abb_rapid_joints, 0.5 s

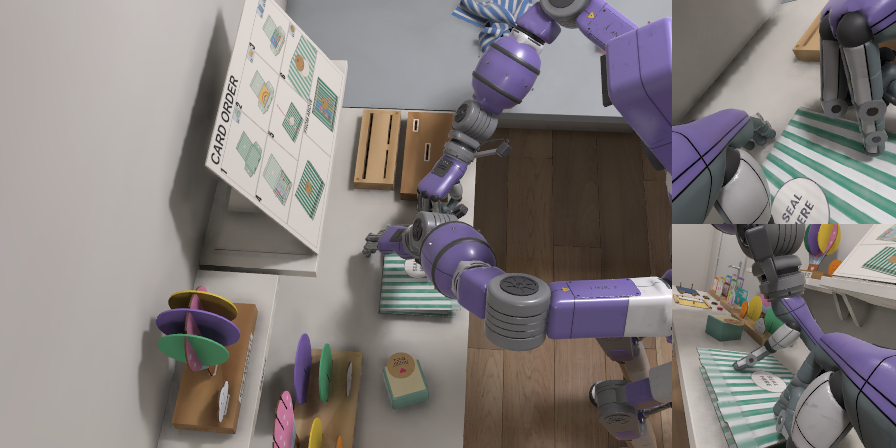R joints 133 51 -136 105 39 13 65, 512 -88 50, 0 50 -86, 67 64 38, 0, tips 21 44 81, 16 52 126, 6 44 74, -10 40 66. L joints 132 16 -124 87 76 -39 54, 575 -15 24, -12 6 -99, -87 48 13, 96, tips 15 29 113, 21 -122 114, 4 -123 115, -12 -124 111. Torso joints 364. Base. Camera 475 878 1596, 14 -52 -84, -99 -11 -9
T_ROB_R: MoveAbsJ [132.7,51.4,-135.5,105.2,39.1,13.3,64.7], vmax, fine, tool0;
T_ROB_R: g_MoveTo 0.0;
T_ROB_R: Set_thumb [20.7,43.6,80.7];
T_ROB_R: Set_index [16.4,52.2,125.8];
T_ROB_R: Set_middle [5.8,43.8,74.4];
T_ROB_R: Set_ring [-10.1,40.3,66.3];
T_ROB_L: MoveAbsJ [131.6,15.9,-123.6,87.4,76.5,-38.9,53.6], vmax, fine, tool0;
T_ROB_L: g_MoveTo 96.0;
T_ROB_L: Set_thumb [15.4,29.2,113.0];
T_ROB_L: Set_index [20.6,-122.0,113.7];
T_ROB_L: Set_middle [4.2,-122.7,114.9];
T_ROB_L: Set_ring [-12.1,-123.7,110.8];
Set_torso [364.3];
Set_base [0.0,0.0,0.0];

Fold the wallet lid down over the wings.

T_ROB_R: MoveAbsJ [125.5,52.7,-129.9,102.3,24.6,27.4,60.0], vmax, fine, tool0;
T_ROB_R: Set_thumb [21.2,44.2,80.7];
T_ROB_R: Set_index [17.3,47.7,125.0];
T_ROB_R: Set_middle [5.8,43.8,74.3];
T_ROB_R: Set_ring [-10.1,40.3,66.2];
T_ROB_L: MoveAbsJ [131.5,15.3,-125.1,87.6,75.5,-37.6,55.2], vmax, fine, tool0;
T_ROB_L: Set_thumb [15.4,29.0,113.1];
T_ROB_L: Set_middle [4.3,-122.9,114.9];
T_ROB_L: Set_ring [-12.1,-123.9,110.7];
Set_torso [367.4];
